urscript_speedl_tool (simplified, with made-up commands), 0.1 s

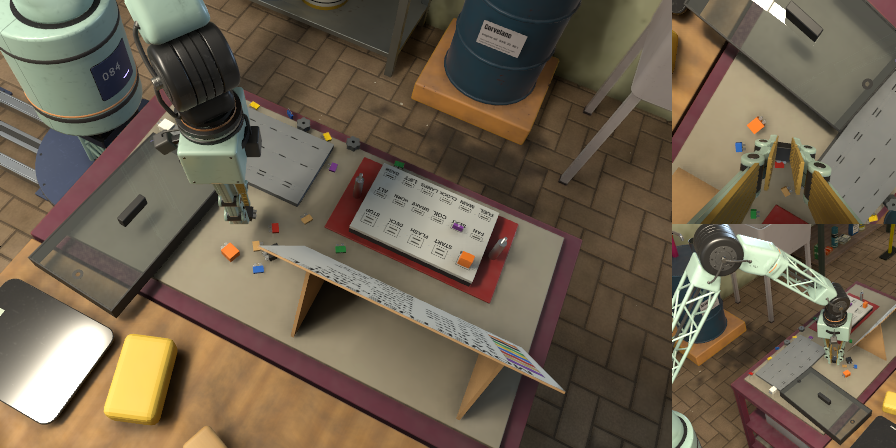R -103 853 508, 8 100 2, -1 -2 100, 21. Base. Camera 1800, 7 87 49, 100 -8 0

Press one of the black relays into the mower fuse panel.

speedl(in_tool([-0.198, -0.032, -0.030, 0.03, 0.93, -0.95]), a=5)
rq_move(255)
set_base([0.000, 0.000, 0.00])
